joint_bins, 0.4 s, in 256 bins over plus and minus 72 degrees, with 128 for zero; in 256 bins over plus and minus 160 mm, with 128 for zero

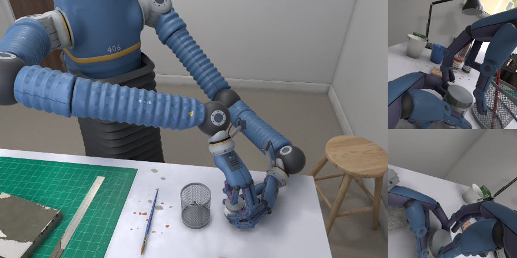R joints 110 24 -111 87 64 -63 78, 897 -50 73, -1 -1 -100, 99 -10 -1, 66, tips 15 1 143, 24 82 142, 6 81 142, -9 31 70. L joints 57 12 -30 64 94 -66 10, 883 -49 24, -46 -80 -37, -86 50 -1, 44, tips 15 -18 147, 24 -76 143, 6 -79 144, -10 -36 58. Torso joints 234. Camera 1271 -469 735, -63 48 -61, 61 79 -1

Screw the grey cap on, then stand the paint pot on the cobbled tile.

125 135 131 125 155 158 53 146 128 128 128 128 128 128 128 128 128 128 128 128 128 128 128 128 128 128 128 64 128 128 128 128 128 128 128 128 128 128 128 128 128
